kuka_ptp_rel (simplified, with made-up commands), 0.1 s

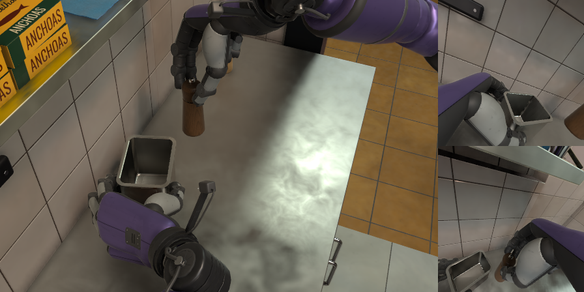R joints 112 4 -71 69 -115 95 -97, 872 93 281, 7 28 -96, 96 -28 -1, 36, tips 27 52 217, 41 113 219, 11 113 219, -17 75 98, -39 74 89. L joints 76 56 -67 124 30 -67 134, 858 249 90, 56 -66 -50, -76 -65 0, 100, tips 26 -20 217, 37 -146 220, 7 -146 219, -22 -145 213, -48 -145 191. Torso joints 433. Camera 291 604 901, 49 -50 -72, -69 -72 3

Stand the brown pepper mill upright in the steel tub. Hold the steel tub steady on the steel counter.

R: PTP_REL {A1 0.15, A2 -0.40, A3 -0.04, A4 -0.35, A5 0.02, A6 0.01, A7 0.08}
R: GRIP(20.9)
L: GRIP(85.1)
